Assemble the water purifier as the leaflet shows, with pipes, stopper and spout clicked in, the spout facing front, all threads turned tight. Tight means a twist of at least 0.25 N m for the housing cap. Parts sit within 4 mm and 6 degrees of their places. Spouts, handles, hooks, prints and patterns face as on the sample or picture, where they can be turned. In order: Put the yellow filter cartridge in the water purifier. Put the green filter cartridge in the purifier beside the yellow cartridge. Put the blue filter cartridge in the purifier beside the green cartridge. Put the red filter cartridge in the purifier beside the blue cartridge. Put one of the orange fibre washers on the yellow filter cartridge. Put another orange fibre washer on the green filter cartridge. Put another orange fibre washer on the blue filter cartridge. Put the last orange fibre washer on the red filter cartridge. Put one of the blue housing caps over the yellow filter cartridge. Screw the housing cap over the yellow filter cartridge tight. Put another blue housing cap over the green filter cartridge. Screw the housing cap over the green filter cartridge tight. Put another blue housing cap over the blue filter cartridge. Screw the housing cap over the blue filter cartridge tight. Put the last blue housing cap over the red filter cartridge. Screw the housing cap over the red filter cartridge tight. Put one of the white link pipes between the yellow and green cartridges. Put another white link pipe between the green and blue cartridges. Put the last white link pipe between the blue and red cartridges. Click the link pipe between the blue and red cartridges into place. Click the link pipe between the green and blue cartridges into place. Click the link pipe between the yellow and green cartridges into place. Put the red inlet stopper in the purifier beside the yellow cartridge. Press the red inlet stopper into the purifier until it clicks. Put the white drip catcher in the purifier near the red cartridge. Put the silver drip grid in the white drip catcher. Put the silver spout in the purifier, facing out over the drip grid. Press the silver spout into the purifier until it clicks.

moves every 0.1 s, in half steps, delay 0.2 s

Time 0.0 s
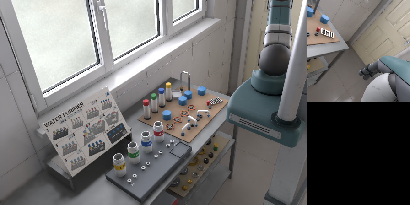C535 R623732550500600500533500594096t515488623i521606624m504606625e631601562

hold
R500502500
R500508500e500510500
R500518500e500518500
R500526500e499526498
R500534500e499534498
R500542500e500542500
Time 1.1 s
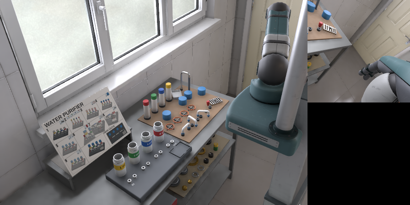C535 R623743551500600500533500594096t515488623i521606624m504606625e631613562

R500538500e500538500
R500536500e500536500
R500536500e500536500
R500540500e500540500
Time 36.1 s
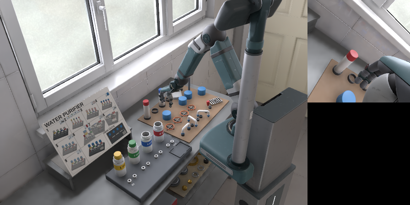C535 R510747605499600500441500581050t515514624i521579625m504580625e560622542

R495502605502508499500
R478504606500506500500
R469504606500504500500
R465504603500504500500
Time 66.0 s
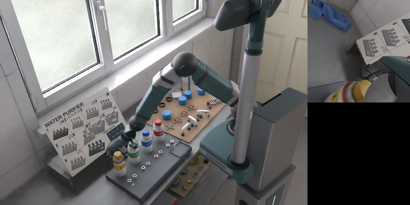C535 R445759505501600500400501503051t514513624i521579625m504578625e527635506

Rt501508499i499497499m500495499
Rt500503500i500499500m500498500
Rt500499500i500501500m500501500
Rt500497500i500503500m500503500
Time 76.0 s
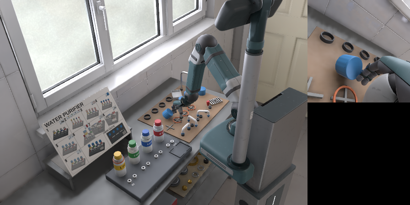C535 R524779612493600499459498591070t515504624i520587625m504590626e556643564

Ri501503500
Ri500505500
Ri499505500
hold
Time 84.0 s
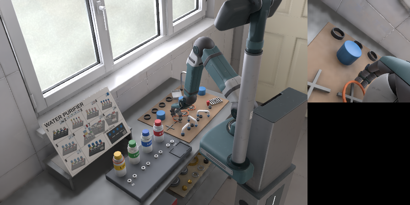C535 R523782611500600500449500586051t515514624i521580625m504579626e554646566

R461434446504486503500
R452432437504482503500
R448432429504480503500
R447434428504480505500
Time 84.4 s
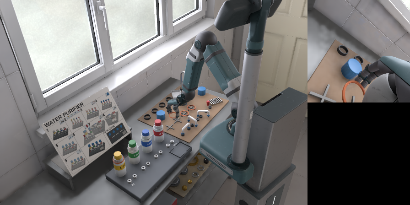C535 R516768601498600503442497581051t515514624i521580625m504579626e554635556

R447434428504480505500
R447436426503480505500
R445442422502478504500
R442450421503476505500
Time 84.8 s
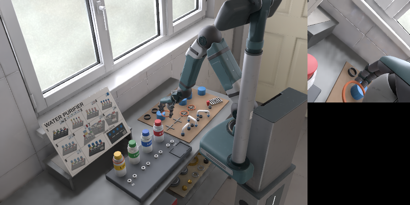C535 R505753586495600506430492571051t515514624i521580625m504579626e555624541

R439464416503476505500
R437478411503474505500
R434488410503474507500
R433496408503474507500
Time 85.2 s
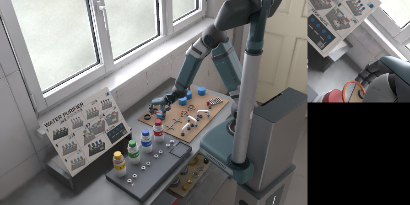C535 R493744569490599507419488557051t515514624i521580625m504579626e558618528

R432502406502474508500
R432504406502474508500
R432506406502474508500
R433508408502476508500
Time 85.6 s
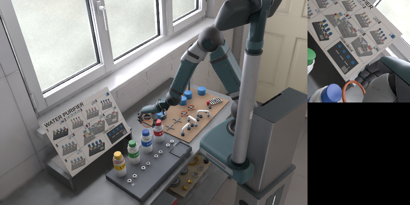C535 R479743550484598508410482540051t515514624i521580625m504579626e553618522

R439510416501478506500
R449510427501482506500
R463508447500488504500
R477504467499492503500
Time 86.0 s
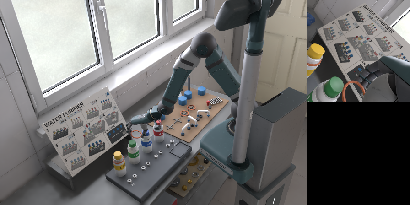C535 R466744531478597506405477523051t515514624i521580625m504579626e546621516

R490502483
hold
hold
hold
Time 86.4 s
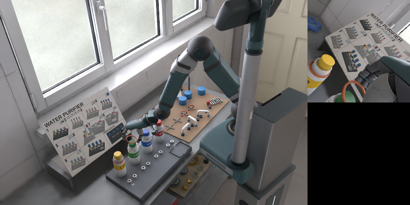C535 R462745525476597505405476519051t515514624i521580625m504579626e542623513

R502510499505494497500
R504522498511490495500
R504530498
R504532498502498499500
R504524500
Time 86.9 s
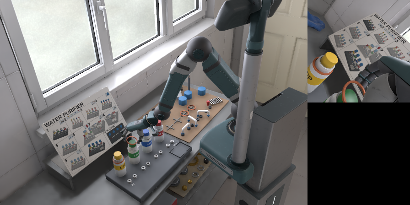C535 R462748525478597508404477514051t515514624i521580625m504579626e540624513

R500516500
R496508502
R494504501499500498500
R494502501498500487500
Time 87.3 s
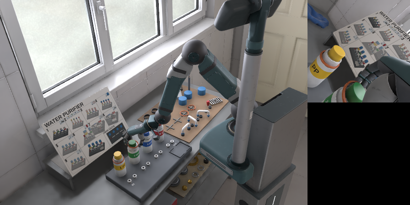C535 R463753525478597508404477513051t515514624i521580625m504579626e536627514

R494504501496500478500
R495504503495500476500
R495506503495500476500
R496516502497500479500
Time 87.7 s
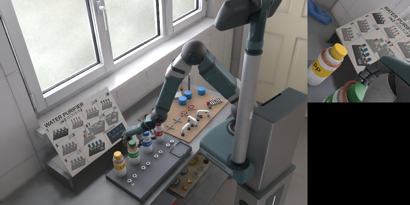C535 R462754525487599507402486513051t515514624i521580625m504579626e536627514

R500524500498500487500
R500518500
hold
R500500500500500500500
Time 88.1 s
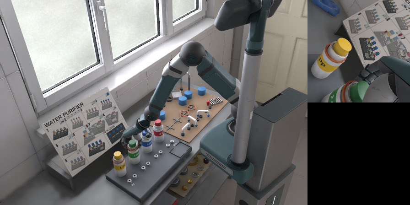C535 R461758525501600504401501513051t515514624i521580625m504579626e534629515

hold
Rt499508499m500495499
Rt500503500i500499500m500498500
Rt500499500i500501500m500501500
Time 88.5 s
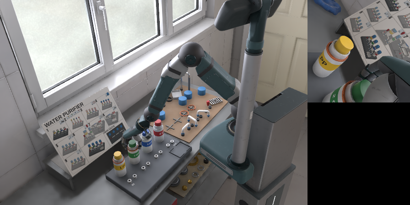C535 R461758525502600504401501513051t515514624i521580625m504579626e534630515

Rt500497500i500504500m500503500
Rt500495500i500506500m500505500
Rt500490500i500509500m500511499
Rt500493500m500508500
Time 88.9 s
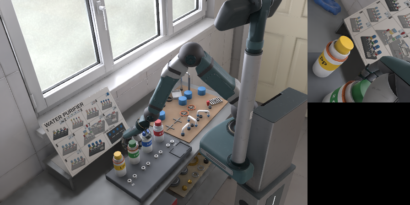C535 R461758525502600504401501513055t515512625i521581626m504581626e534630515

hold
R500498500i500501500m500501500
R500492500
R500482500
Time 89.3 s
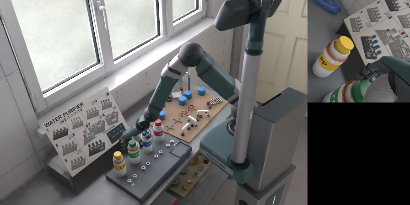C535 R461759525502600504401501513071t515504625i521590626m504590626e534630515

R504468503
R507458505500502500500
R514454520500506500500
R526458536500510500500
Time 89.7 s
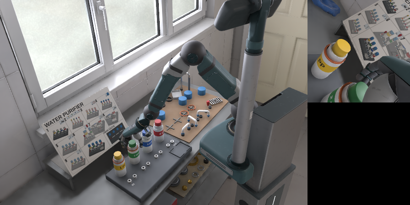C535 R462755525502600504401501513072t515503625i521590626m504590626e536627514

R540468556500516500500
R553478572500520500500
R560488582500522500500
R562494588500526500500
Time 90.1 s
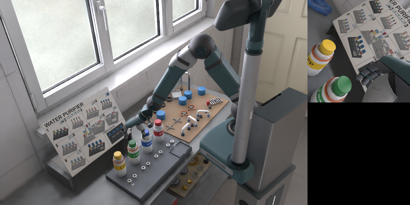C535 R467746533502600503402501521072t515503625i521590626m504590626e545621516

R563496589500526500500
R566496590500526500500
R567500592500528500500
R567506592500528500500
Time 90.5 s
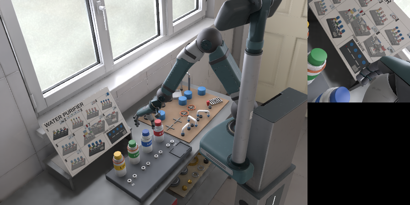C535 R480744551501600502408500538072t515503625i521590626m504590626e552618521

R564516591500526500500
R563526589500526500500
R561538586500526500500
R562544583500526500500
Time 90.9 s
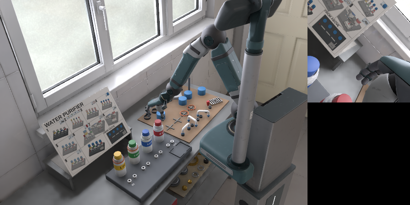C535 R494745569501600501418500557072t515503625i521590626m504590626e557618528

R562548583500524500500
R561550584500524500500
R560550582500524500500
R562550583503522501500
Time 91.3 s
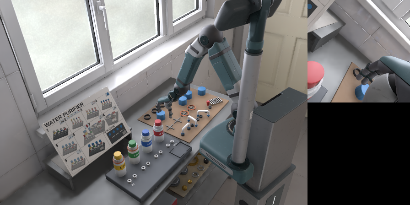C535 R506754587501600500430501572072t515503625i521590626m504590626e556623540

R564548582503522501500
R561548581500522500500
R561550580500522500500
R560548578501520502500
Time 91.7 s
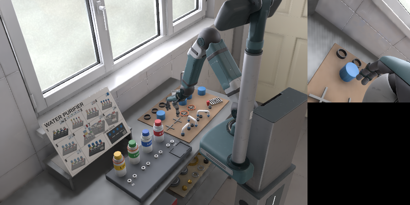C535 R519765604501600500444500583072t515503625i521590626m504590626e557631553

R554542571503518501500
R547536560500514500500
R534528543500510500500
R522518527502506499500
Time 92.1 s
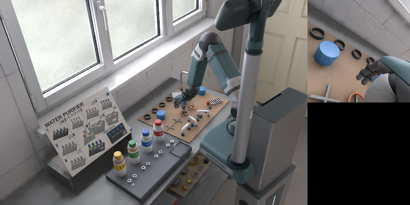C535 R531775621500600500457500590072t515503625i521590626m504590626e561641565

R513506514
hold
hold
hold
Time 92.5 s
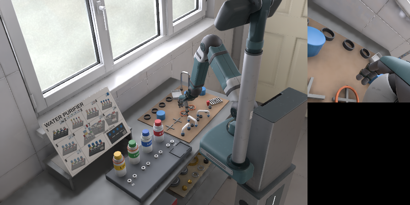C535 R536779627500600500462500593072t515503625i521590626m504590626e563646570

R500508500
R500518500
R500524500
R499528498
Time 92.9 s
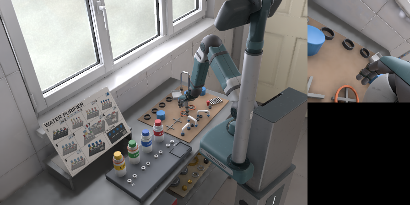C535 R536780628500600500462500592072t515503625i521590626m504590626e563646570

R499522498
R500514500
R500506500
R500502500
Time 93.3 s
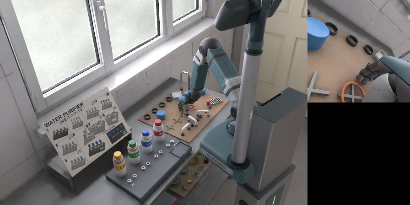C535 R536785627500600500462500592072t515503625i521590626m504590626e562650573

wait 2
Rt500504500i500496500m500495500
hold
Rt500504500i500496500m500495500
Rt500504500i500496500m500495500
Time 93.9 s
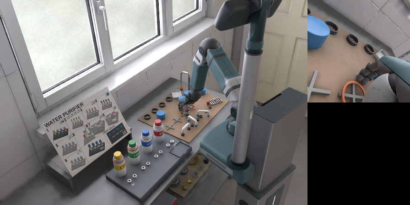C535 R536786627500600500462500592070t515504625i521589626m504589626e562651573

Rt500504500i500496500m500495500
Rt500504500i500495500m500495500
Rt500504500i500495500m500494500
Rt500504500i500495500m500494500
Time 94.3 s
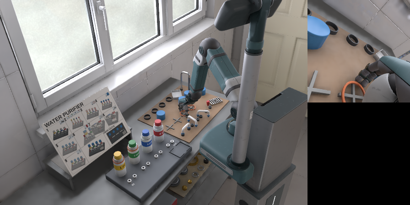C535 R536786627500600500462500592059t515509625i521584626m504583626e562651573

Rt500499500i500495500m500499500
Ri500498500
Rt500504500m500498499
Rt500510499i500496499m500496499
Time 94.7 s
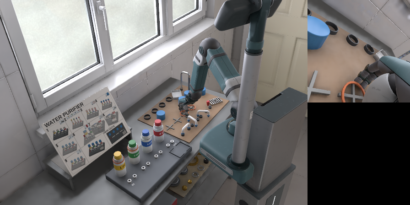C535 R536786627500600500462500592053t515510625i521578626m504579626e562651573

Rt500513499i500494499m500496499
R500496500t500511499m500496499
R499490498t500511499i499493499m500494499
R497478495
R493466490501498502500
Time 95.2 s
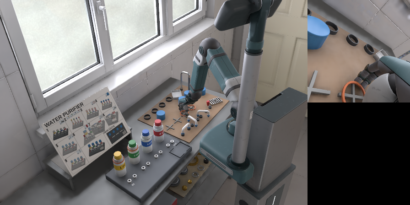C535 R536786627500600500462500592051t515512624i522578625m504578625e562651573

R484458477503496501500
R474452464503492501500
R461450448503488501500
R452450432505484502500
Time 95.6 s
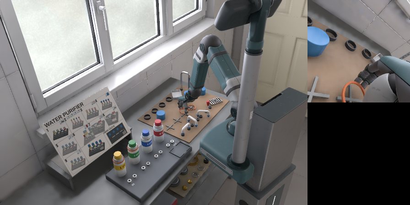C535 R534779625500600501460499592051t515512624i521578625m504578625e562645569

R448450425506482504500
R446452424504482503500
R447454426504480503500
R446452424504480505500
